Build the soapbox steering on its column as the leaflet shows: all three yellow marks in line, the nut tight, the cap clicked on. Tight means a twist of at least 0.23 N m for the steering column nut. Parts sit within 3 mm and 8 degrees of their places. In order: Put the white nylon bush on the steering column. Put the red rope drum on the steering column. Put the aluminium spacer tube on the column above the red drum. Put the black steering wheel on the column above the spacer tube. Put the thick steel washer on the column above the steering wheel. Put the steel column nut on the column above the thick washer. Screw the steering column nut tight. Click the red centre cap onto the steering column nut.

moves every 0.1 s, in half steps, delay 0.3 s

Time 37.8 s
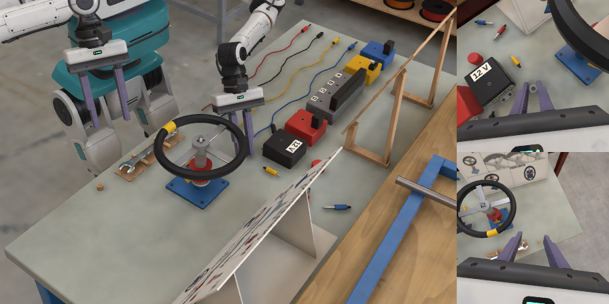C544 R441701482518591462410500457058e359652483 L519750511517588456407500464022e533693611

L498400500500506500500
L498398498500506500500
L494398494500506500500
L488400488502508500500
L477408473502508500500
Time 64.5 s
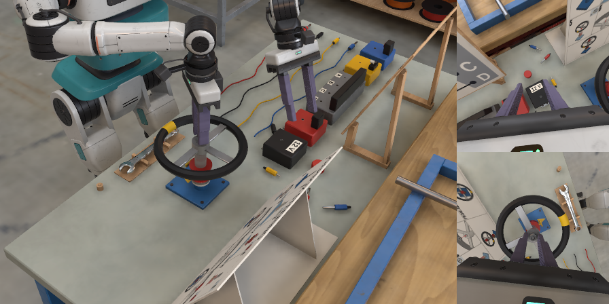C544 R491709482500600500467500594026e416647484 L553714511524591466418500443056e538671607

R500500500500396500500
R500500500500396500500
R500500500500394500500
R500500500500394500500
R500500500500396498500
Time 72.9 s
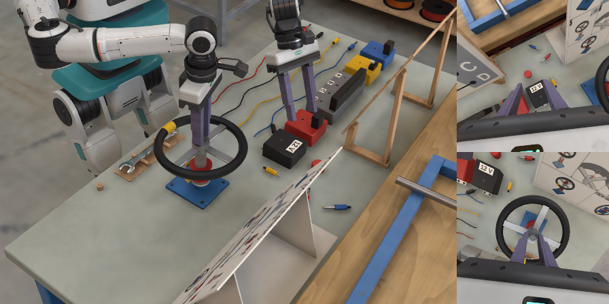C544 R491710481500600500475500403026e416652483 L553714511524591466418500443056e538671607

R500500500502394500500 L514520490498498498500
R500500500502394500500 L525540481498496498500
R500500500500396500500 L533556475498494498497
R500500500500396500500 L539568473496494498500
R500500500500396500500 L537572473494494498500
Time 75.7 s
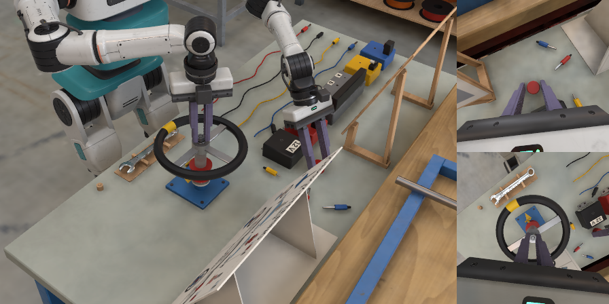C544 R491710481500600500599500512016e416653483 L567748500528588463420500440035e530683598

R502500502500606500500
R502500502500604500500e502488502
R502500502500604500500
R502500500500604500500
R502500500500604500500
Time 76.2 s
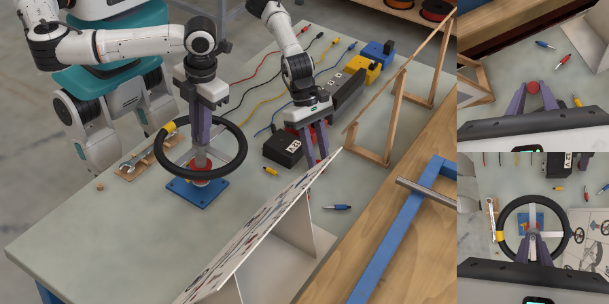C544 R490710481500600500563500422016e416653483 L567748500528588462419500441035e530684598

R504500500500606500500
R504500500500606500500
R502500500500604500500
R502500500500604500500
R502500498500604500500
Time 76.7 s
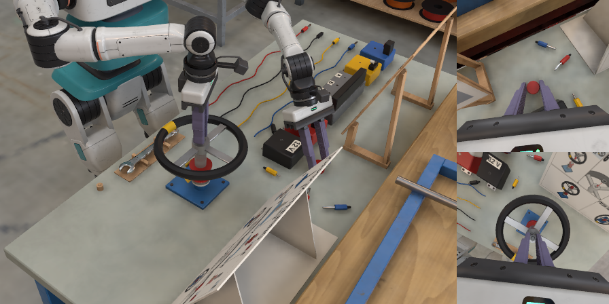C544 R490710482500600500468500405016e416651484 L567748500528588462419500441035e530684598

R502500498500604500500
R502500498500606500500
R502500498500606500500
R502500498500604502500
R500500498500604502500
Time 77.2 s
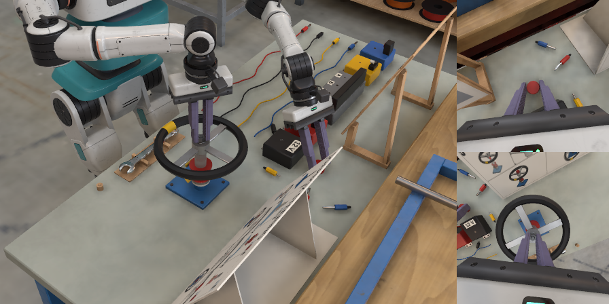C544 R491710482500600500403500476016e416650484 L567748500528588462419500441035e530684598

R500500498500606500500
R500500498500606502500e498488502
R500500498500598502515
R500500500500560502510
R500500500500520502500
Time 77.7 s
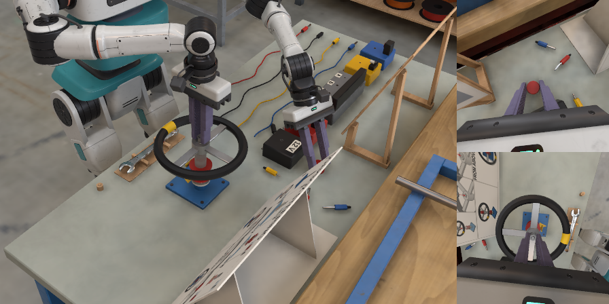C544 R491710482500600500428500569016e416650484 L567748500528588462419500441035e530684598

hold
hold
hold
hold
hold
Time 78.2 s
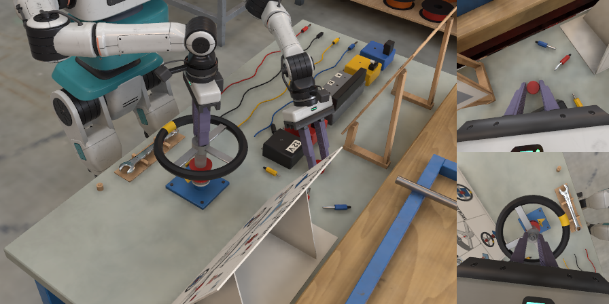C544 R491710482500600500467500595026e416648484 L567748500528588462419500441035e530684598

R500500500500456500500
R500500498500410498500
R500502498500396498500
R500502500500396500500
R502500500500396500500
R502500500500394500500
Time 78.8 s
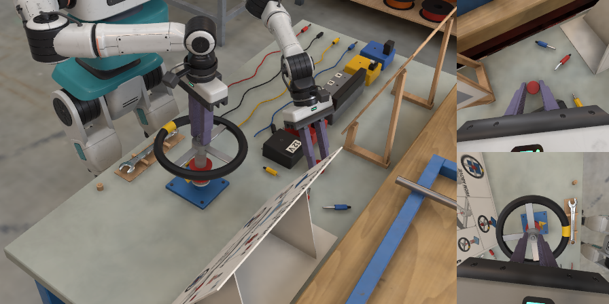C544 R491710481500600500430500572026e416649484 L567748500528588462419500441035e530684598

R500502498500394500500
R500500498500396500500
R500500500500396500500
R502502500500396500500
R502502500500394500500
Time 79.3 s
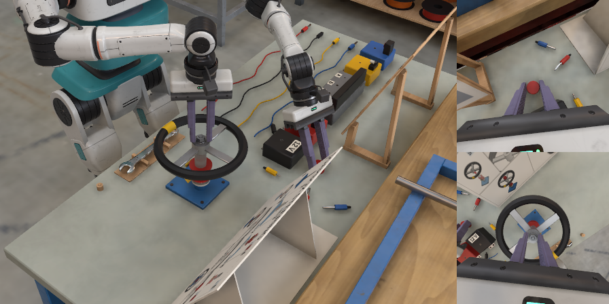C544 R491710481500600500402500479026e416650484 L567748500528588462419500441035e530684598

R500500500500394500500
R500500500500396500500
R500500500502396500500e498498500
R500500500502396500500
R502500498500396498500
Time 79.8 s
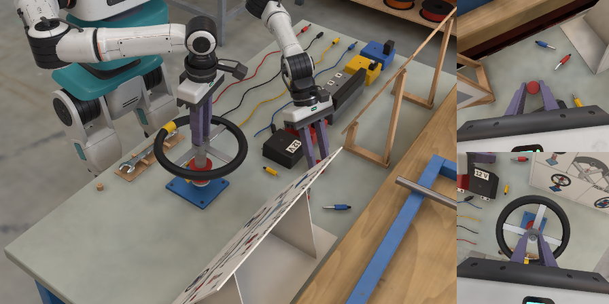C544 R491710482500600500465500406026e417652484 L567748500528588462419500441035e530684598

R500502498500394500500
R500502500500394500500
R502500500500396500500
R500500498500396500500
R500500500500396500500
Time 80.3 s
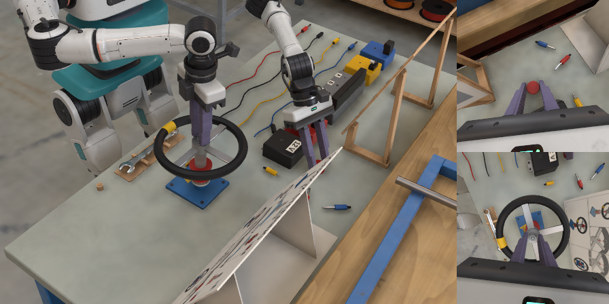C544 R491710482500600500561500421026e416652483 L567748500528588462419500441035e530684598

R500502500500396500500
R502502498500396500500
R502500498500394500500
R500500500500394500500
R500500500500402500500
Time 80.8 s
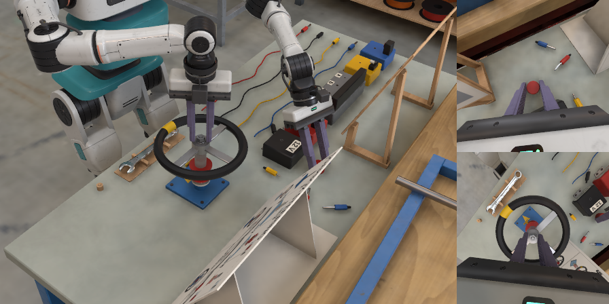C544 R491710481500600500598500518026e416654483 L567748500528588462419500441035e530684598

R500500500500440502500
hold
R500502500500498500500
R500502498500500500474
hold
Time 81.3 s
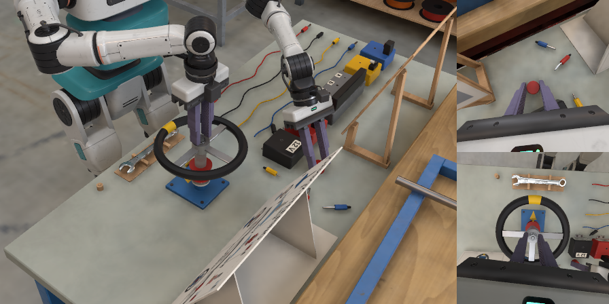C544 R491710482500600500565500576026e417654483 L567748500528588462419500441035e530684598

R502500500
hold
hold
hold
hold
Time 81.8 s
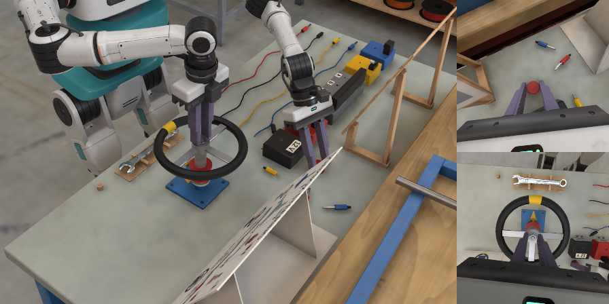C544 R491710481500600500565500576017e417654483 L567748500528588462419500441035e530684598

hold
R500500500500544500500
R500500500500590500500e496492500
R500500500500604500500
R502500500500604500500
R502500500500604500500
R502500500500606500500
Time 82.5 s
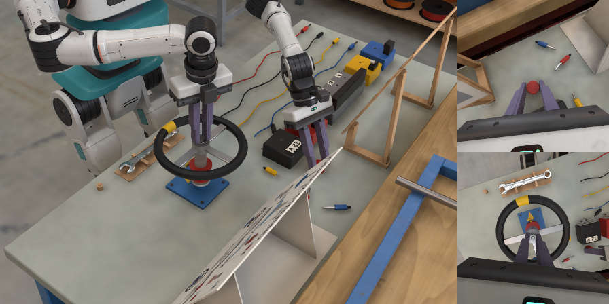C544 R491710481500600500591500541016e417653483 L567748500528588462419500441035e530684598

R502500500500606500500
R502500500500604500500
R502500500500604500500
R502500500500604500500
R502500500500604500500
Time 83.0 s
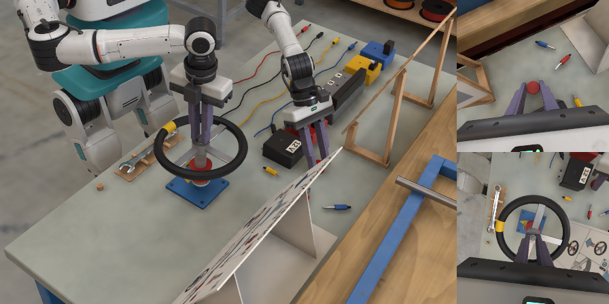C544 R491710481500600500578500437016e416653483 L567748500528588462419500441035e530684598

R502500500500606500500
R502500500500606500500e500492500
R502500500500604500500
R502500500500604502500
R502500500500606502500
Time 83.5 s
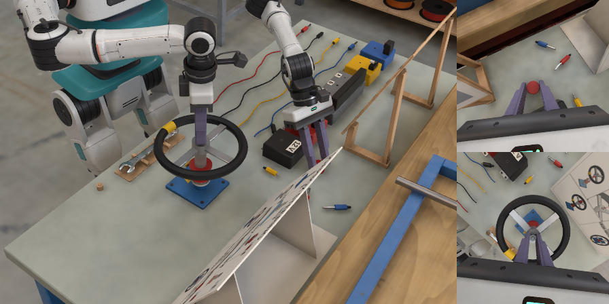C544 R491710482500600500488501401016e416652483 L567748500528588462419500441035e530684598

R502500500500606500500
R502500500498604500500
R502500500498604502500
R502500500500604502500e500488504
R502500500500604500500
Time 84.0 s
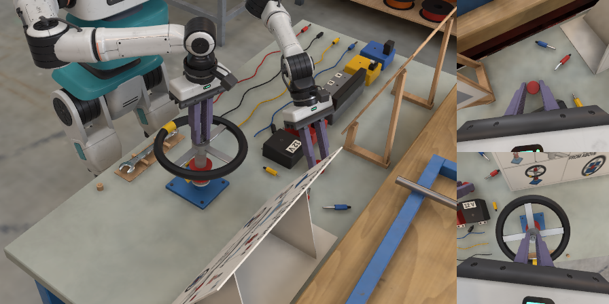C544 R491710482500600500410500457016e416651483 L567748500528588462419500441035e530683598

R502500500500606500500
R502500500500606500500
R502500500500604500500
R500500500500604502500
R500500500500598502515
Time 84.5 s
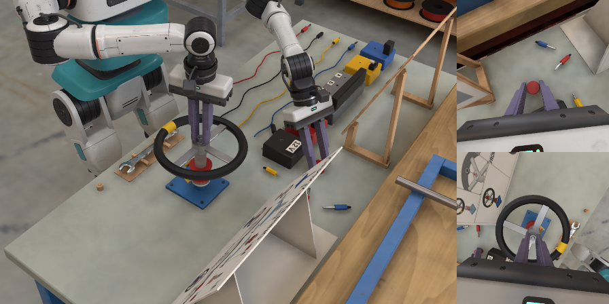C544 R491710482500600500411500545016e416649484 L567748500528588462419500441035e530684598

R500500500500560500510
R500500500500520500500
hold
hold
hold
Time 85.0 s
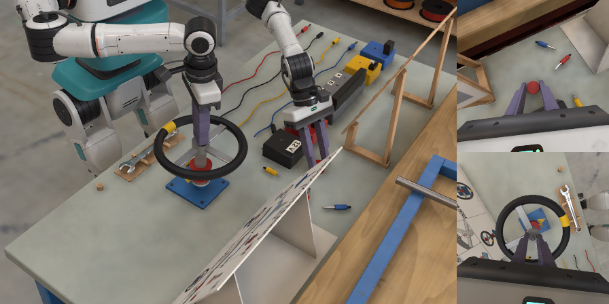C544 R491710482501600500467500594031e416648484 L567748500528588462419500441035e530684598

hold
hold
R502502498500458500500
R502502500500416500500
R500500500500402500500
R500500500500400500500
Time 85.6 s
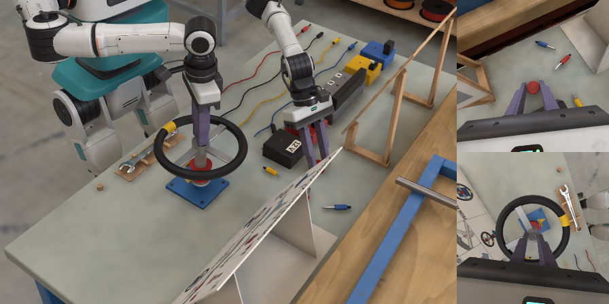C544 R491710482500600500463500593026e416648484 L567748500528588462419500441035e530684598

R500502500500402500500
R500502500500402500500
R500500498500400500500
R500500498500400500500
R502500500500402500500
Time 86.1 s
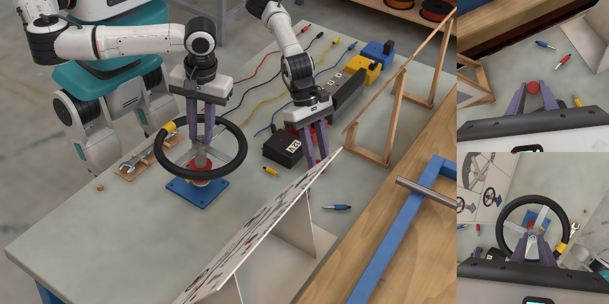C544 R491710482500600500401500516026e416650484 L567748500528588462419500441035e530684598

R502502500500402500500
R500502500500400500500
R500500500500400500500e500496500
R502500498500402500500
R502500498500402500500
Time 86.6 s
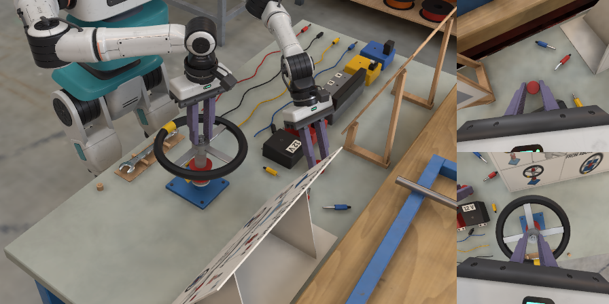C544 R491710482500600500430500428026e416652484 L567748500528588462419500441035e530684598

R500502500500402500500
R500500500502400500500
R500500500502400500500
R500500500500402500500
R500502500500402500500
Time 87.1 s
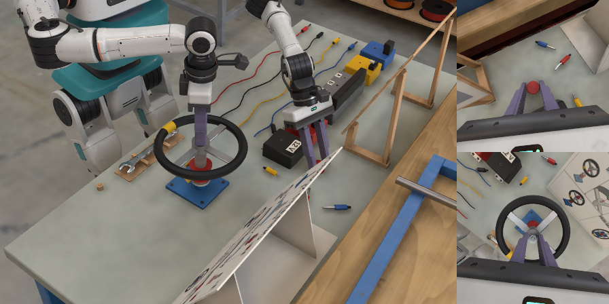C544 R491710482500600500518500402026e416652484 L567748500528588462419500441035e530684598

R500502500500400500500
R502502498500400500500
R502500498500408500500
R500500500500444500500
R500500500
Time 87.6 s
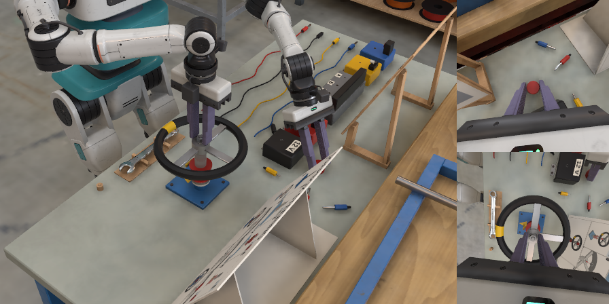C544 R491710482500600500591500458026e416653483 L567748500528588462419500441035e530684598

R500500500500498500500
R502500500500500500474
hold
hold
hold
hold
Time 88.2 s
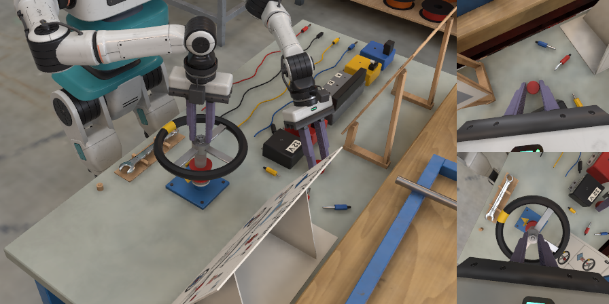C544 R491710482500600500598500482026e416653483 L567748500528588462419500441035e530684598

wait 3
R500502498500542500500
R500502498500584500500
R500502498500596500500e498492500
R500502498500596500500
R500502500500598500500
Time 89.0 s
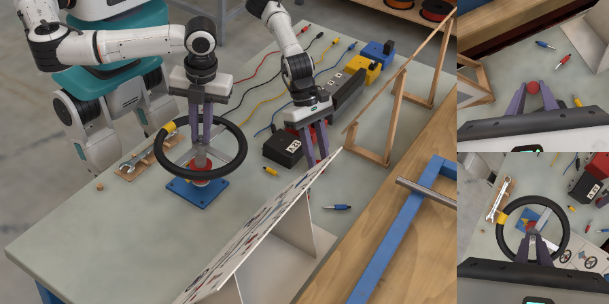C544 R491710482500600500595500469016e416653483 L567748500528588462419500441035e530684598

R500502500500598500500
R500502500500598500500
R500502500500598500500
R500502500500598500500
R500502500500598500500
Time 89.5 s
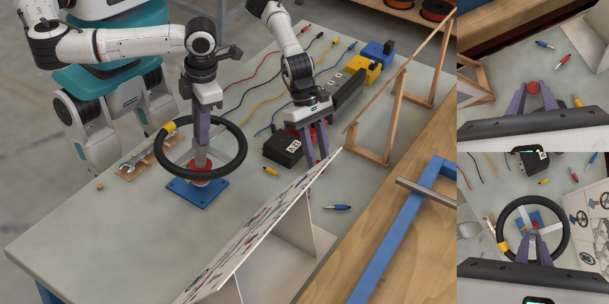C544 R491710482500600500532500405016e416652483 L567748500528588462419500441035e530684598

R500502500500598500500
R500502500500596500500
R500502500500584500500
R500502500502572500500e502488502
R500502502502560500500
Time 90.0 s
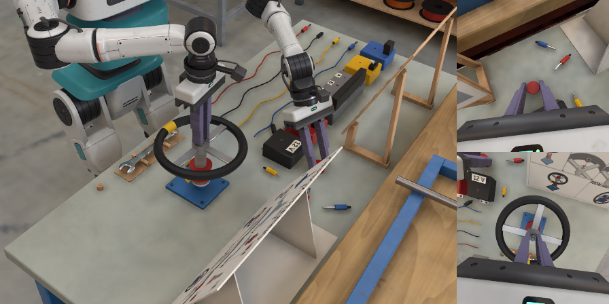C544 R491710481500600500443500418016e416652483 L567748500528588462419500441035e530684598

R500502500500552500500
R502502500500542502500
R502502500500532502500
R502502500500520500500
hold
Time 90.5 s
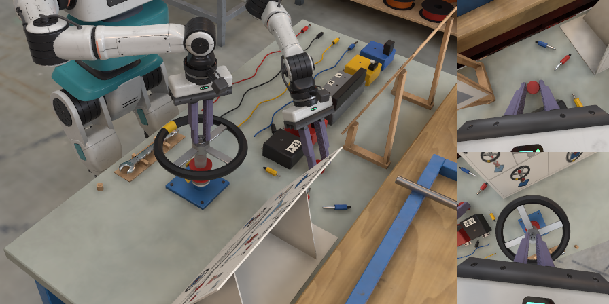C544 R491710482500600500406500467017e416650484 L567748500528588462419500441035e530684598

hold
R502502500500504500515
hold
hold
hold
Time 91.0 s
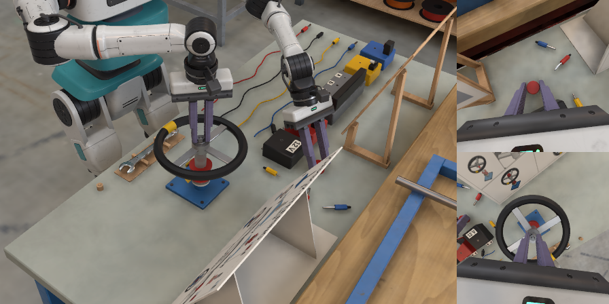C544 R491710482500600500402500481018e416650484 L567748500528588462419500441035e530684598

hold
R500500498
R500496498
R500484498500498500500
R494470500498496498523
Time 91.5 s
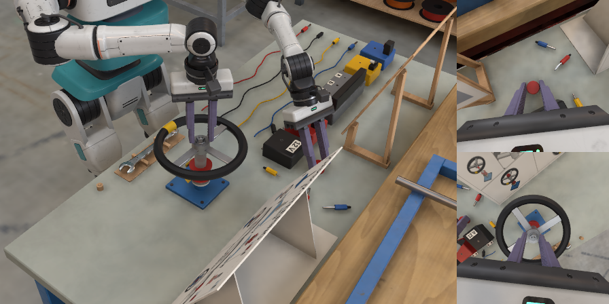C544 R491711482500600500402500482033e416650484 L567748500528588462419500441035e530684598

R474460503492488496500
R452458504486480494500
R436472508482476491500
R426490510482474491500
R424500512482474491500
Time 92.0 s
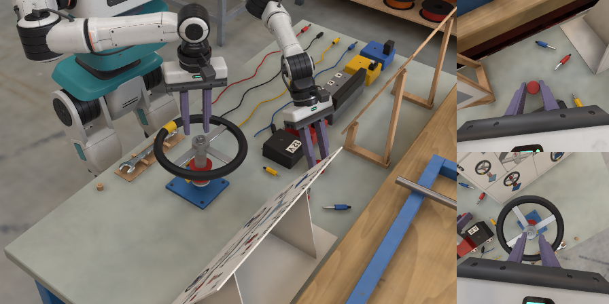C544 R485702482503600494404502474050e409646482 L567748500528588462419500441035e530684598

R424500512482474491500
R424500512482472491500
R424500512482472491500
R426500512482474491500
R432500510482476493500
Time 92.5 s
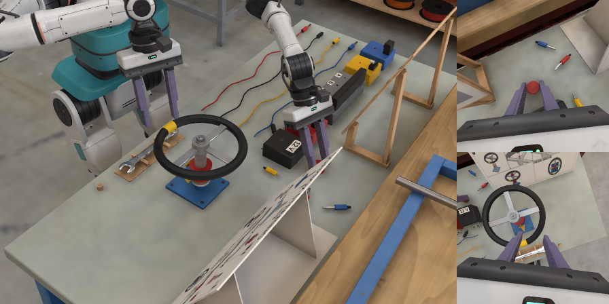C544 R464701486517596478414503449056e382647479 L567748500528588462419500441035e530684598

R448502508488482496500
R468502505494490498500
R486500502496496500500
hold
hold
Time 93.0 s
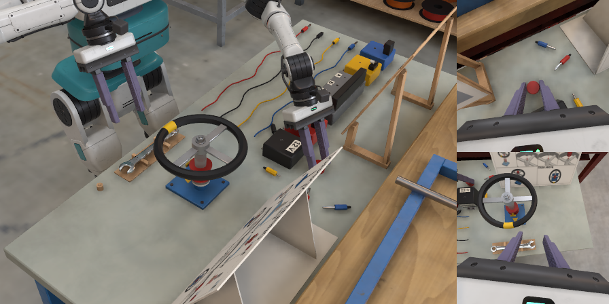C544 R448700489528591469425501434056e360652482 L567748500528588462419500441035e530684598

hold
L498492502
L496472500500502500500
L488440496500508500500
L480420493500510502500
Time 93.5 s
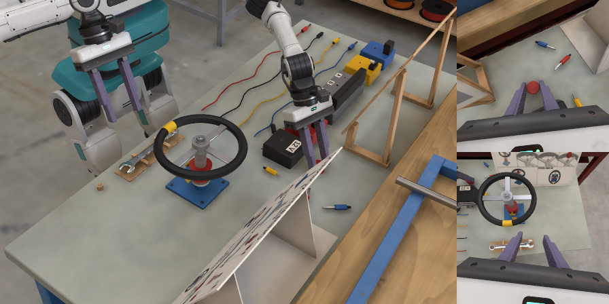C544 R447700489528590468426500433056e360652482 L567748500528588462419500441035e530684598

L470412493500512502500
L458412489500514500500
L446418484500514500500
L437426482502514500500
L427438480502512500500
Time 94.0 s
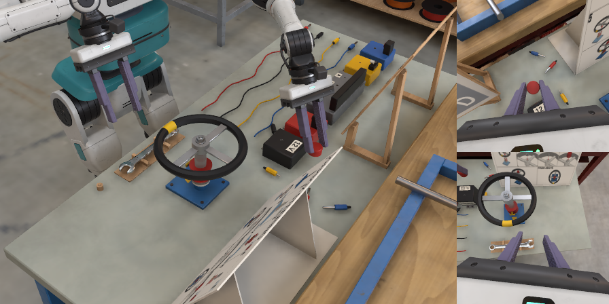C544 R448700489528591468425500433056e360652482 L562729499524588459414500448035e533677600

L419446477500512500500
L415454477500512500500
L411462477500512502500
L411466475500512502500
L411466475500512500500
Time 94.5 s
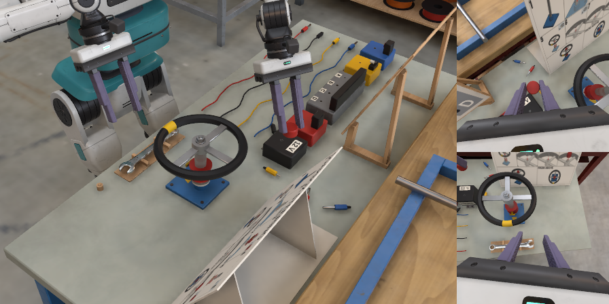C544 R448700489528591468425500433056e360652482 L542711493520588457409501459035e532669596

L409464475500512500500
L409468475500512500500
L409472475500514500500
L407480475500514502500
L411500475500514502500
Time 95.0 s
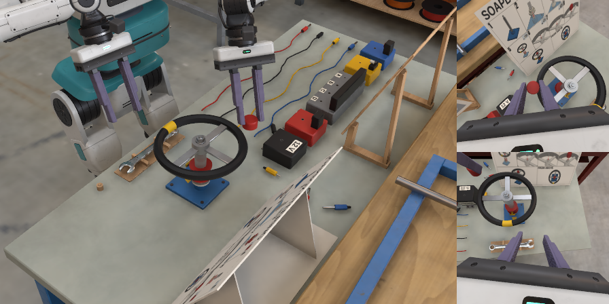C544 R448700489528591468425500433056e360652482 L517701487514588455405500470035e525663588

L421522479500512500500e467514471
L446530486500508500500e477524483
L470526491498506500500e490520494
L490516498
L496506500
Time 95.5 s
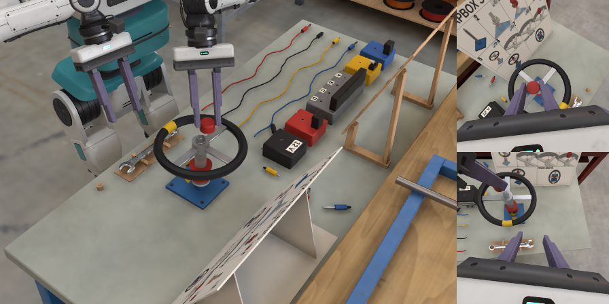C544 R448700488528591468425500433056e360652482 L493701481509588454402500482035e515662579

hold
hold
L502508498
L502518498
L500522500
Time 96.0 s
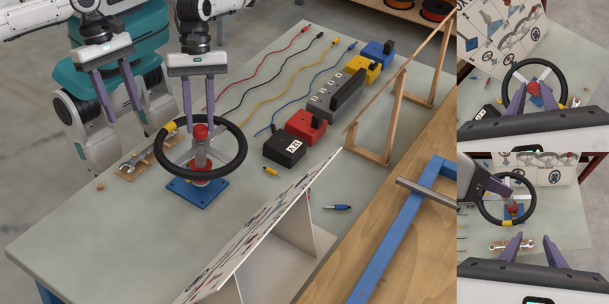C544 R448700489528591468425500433056e360651482 L491703480508588453401500484035e514665578

L500520500
L500520500
L500518500502500500500
L500524500
L500526500
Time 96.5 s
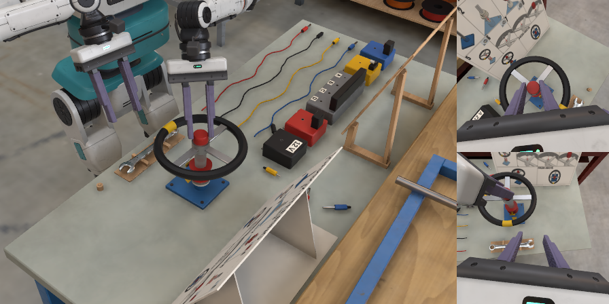C544 R448700489528591468425500433056e360651482 L491708480508588453401500484035e514667579

hold
hold
L500516500
L500508500504500500517
L500506500
hold
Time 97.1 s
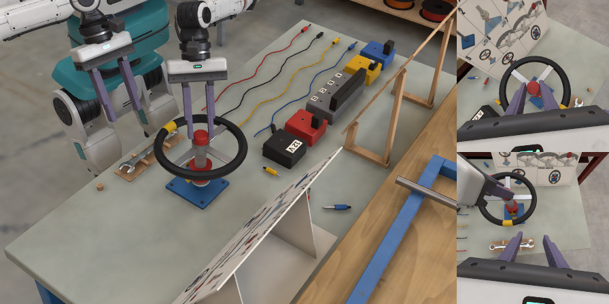C544 R447700489528590468425500433056e360651482 L491708480508588452401500484035e514667579

hold
hold
L500498500
L498496502
L498488512500498500500
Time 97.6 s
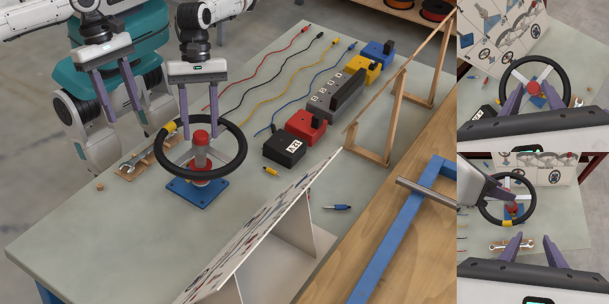C544 R448700488528591468425500433056e360652482 L491709480508588454401501484052e514667579

L499478526500496500504
L506464548502494502500
L512456570504490502500
L529464583504488500500
L545480585504488500500
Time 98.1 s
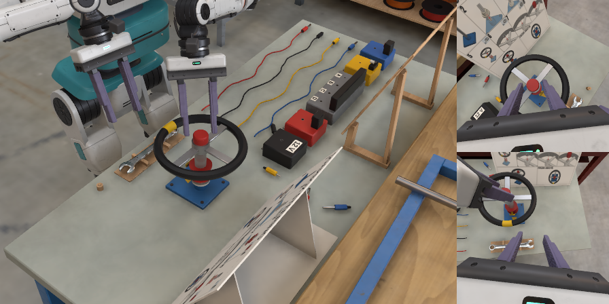C544 R448700488528591468425500433056e360651482 L491706483509588454402501482052e515666580

L557496584504488502500
L563506582506490502500
L563510580506490502500
L560508574504490502500
L546506558504492500500
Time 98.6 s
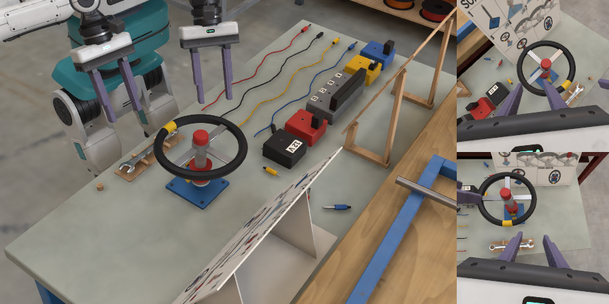C544 R448700489528591468426500433056e360651482 L500698504513589456404500472056e529665593

L529504537
L513504516502498500500
hold
hold
L500500500
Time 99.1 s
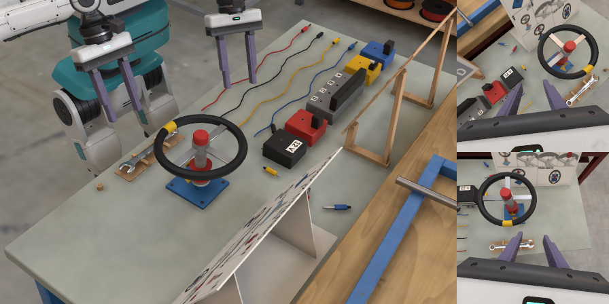C544 R448700489528591468425500433056e360651482 L514700521515590460406500465056e539668608

hold
hold
hold
hold
hold
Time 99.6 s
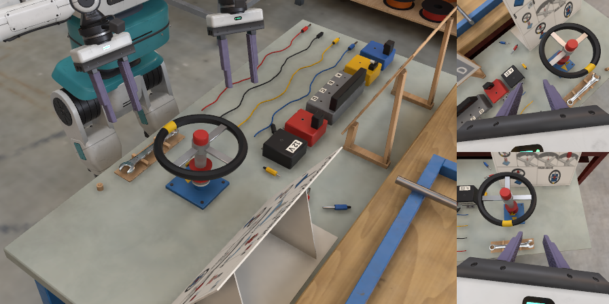C544 R448700489528591468425500433056e360651482 L514700522515591460406500465056e539668609

hold
hold
hold
hold
hold
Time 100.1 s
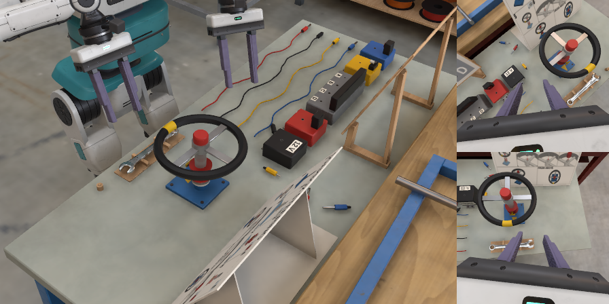C544 R448700489528591468425500433056e360651482 L514700522515591460406500465056e539668609

done
